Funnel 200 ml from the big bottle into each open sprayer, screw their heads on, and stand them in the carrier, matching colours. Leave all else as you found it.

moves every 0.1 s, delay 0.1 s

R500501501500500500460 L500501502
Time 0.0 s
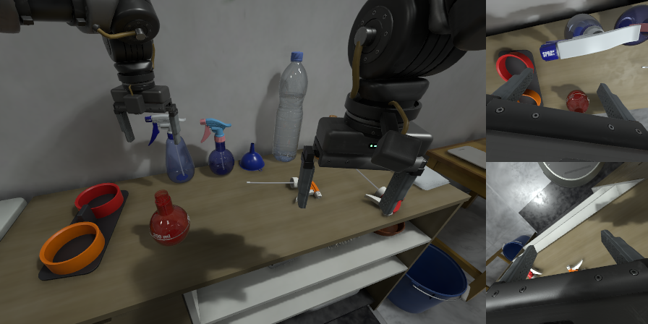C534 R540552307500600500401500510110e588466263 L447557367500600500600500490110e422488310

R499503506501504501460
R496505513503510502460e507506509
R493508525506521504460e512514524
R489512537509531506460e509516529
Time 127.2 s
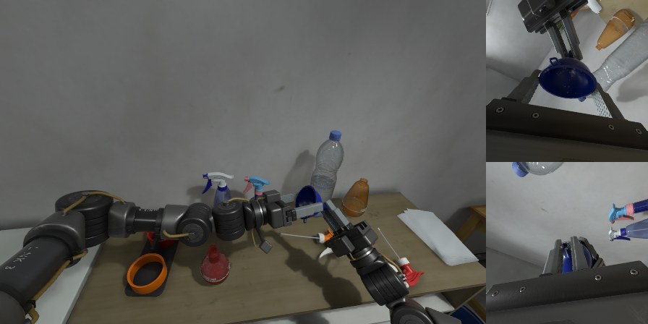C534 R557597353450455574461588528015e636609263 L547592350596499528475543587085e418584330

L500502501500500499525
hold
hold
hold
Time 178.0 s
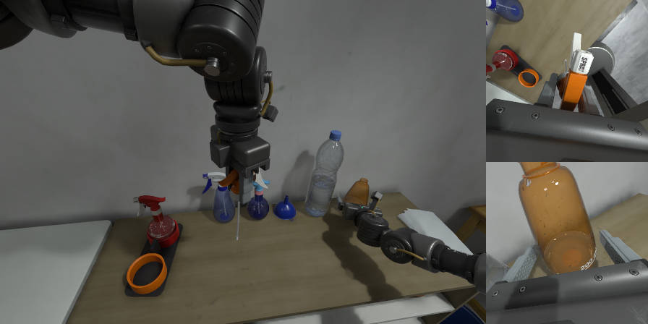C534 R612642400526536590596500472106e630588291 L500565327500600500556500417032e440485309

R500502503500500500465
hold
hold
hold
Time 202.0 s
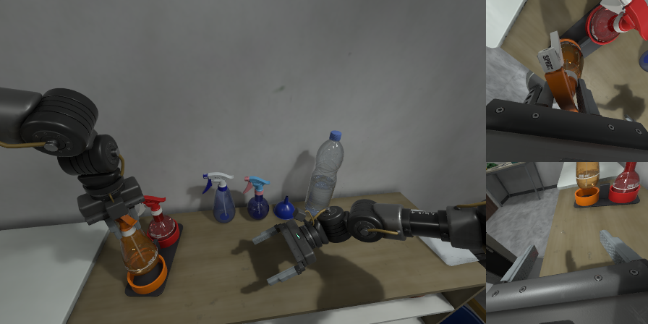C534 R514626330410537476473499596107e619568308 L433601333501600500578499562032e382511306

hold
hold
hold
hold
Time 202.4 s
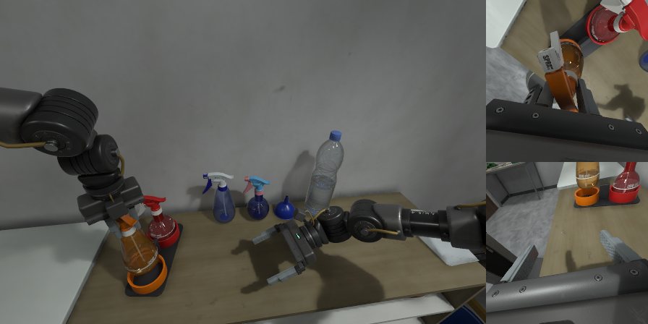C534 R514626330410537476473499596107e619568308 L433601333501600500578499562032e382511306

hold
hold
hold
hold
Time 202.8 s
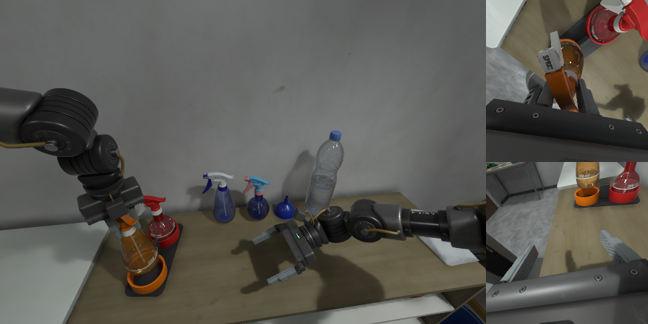C534 R514626330410537476473499596107e619568308 L433601333501600500578499562032e382511306

hold
hold
hold
hold
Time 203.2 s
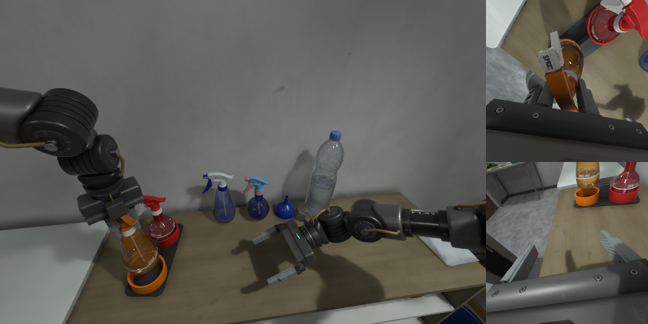C534 R514626330410537476473499596107e619568308 L433601333501600500578499562032e382511306

hold
hold
hold
hold
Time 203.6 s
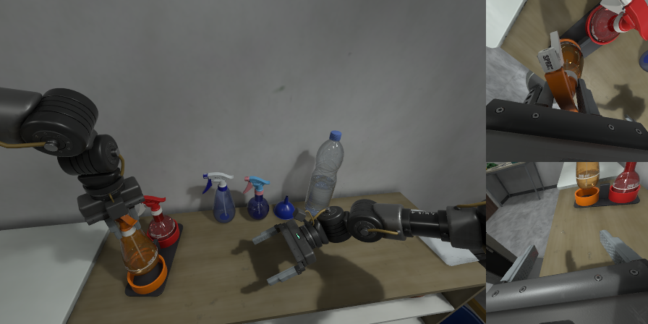C534 R514626330410537476473499596107e619568308 L433601333501600500578499562032e382511306

hold
hold
hold
hold
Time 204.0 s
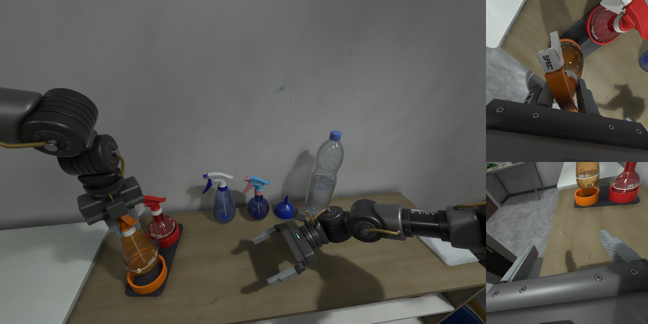C534 R514626330410537476473499596107e619568308 L433601333501600500578499562032e382511306

hold
hold
hold
hold
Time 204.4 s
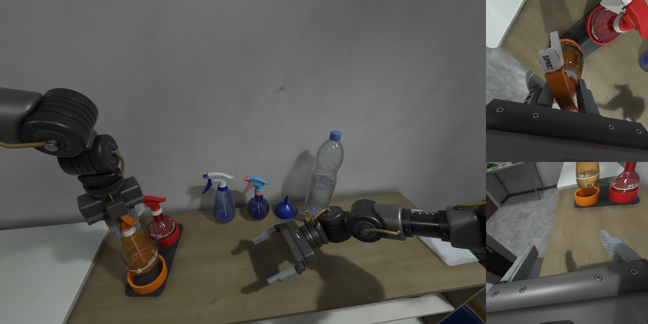C534 R514626330410537476473499596107e619568308 L433601333501600500578499562032e382511306

hold
hold
hold
hold
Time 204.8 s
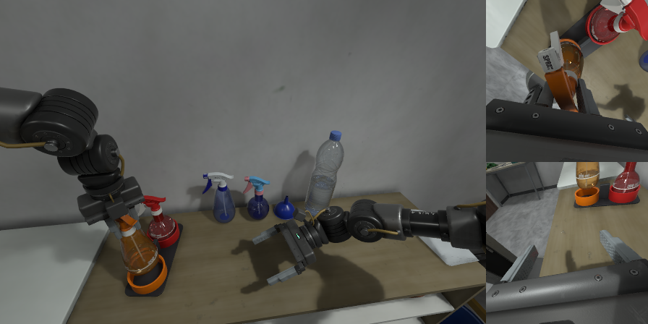C534 R514626330410537476473499596107e619568308 L433601333501600500578499562032e382511306

L500503500
L500507499501500500500
L500514498
L500519498
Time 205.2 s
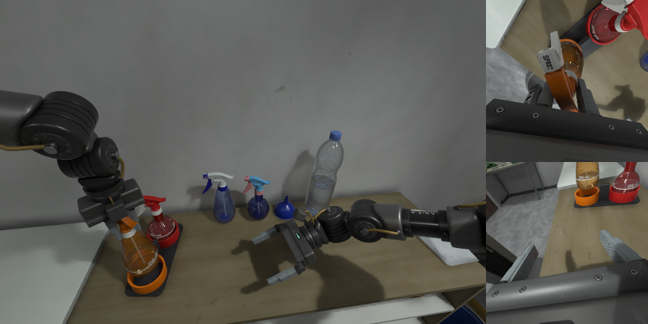C534 R514626330410537476473499596107e619568308 L433603332501600501578498562032e381512307

L500523499
L500523501
L500520501
L500516501
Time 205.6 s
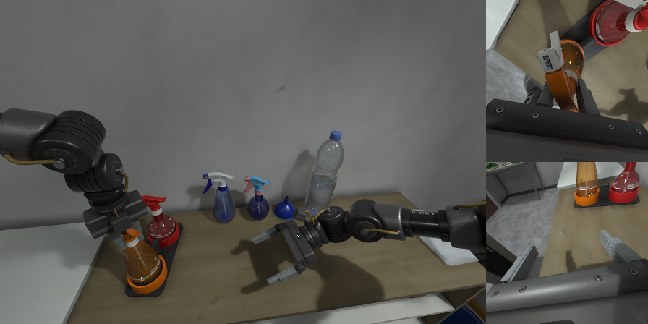C534 R514627329410537476473499596107e619568307 L433612332501600501578498562032e381518310

L500510501
L500506501
hold
hold
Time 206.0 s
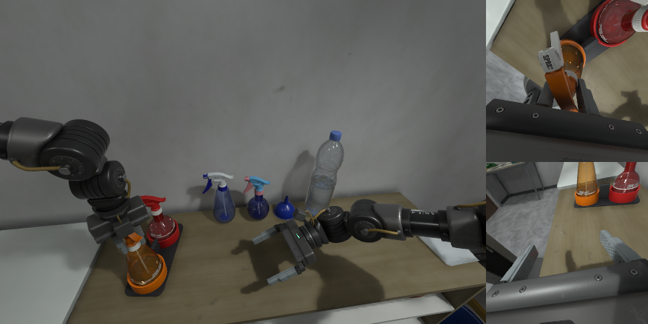C534 R514626330410537476473499596107e619568308 L433614332501600501578498562032e381519311

hold
hold
hold
hold
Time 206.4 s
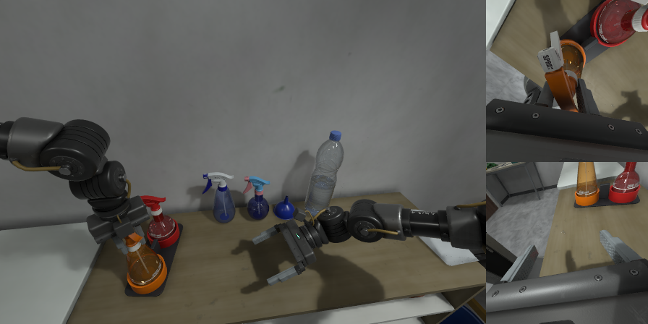C534 R514627330410537476473499596107e619568308 L433614332501600501578498562032e381519311

hold
hold
hold
L500503501500500500524
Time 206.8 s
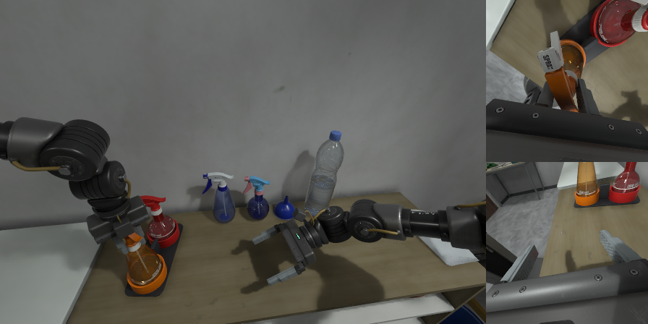C534 R514627330410537476473499596107e619568308 L433614332501600501578498562032e381519311

hold
hold
hold
L500499501
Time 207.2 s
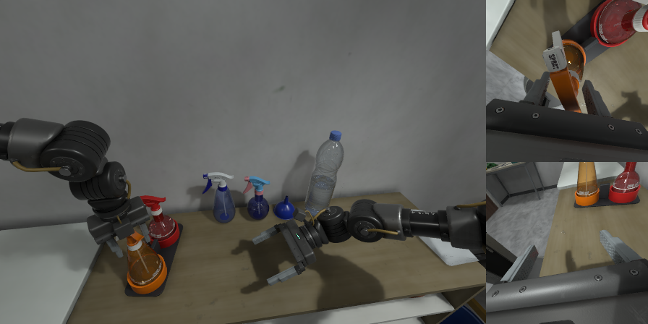C534 R514626330410537476473499596107e619568308 L433614332501600501578498562056e381520311

L500494501
L500486501
L500475502
L500468500e497477483
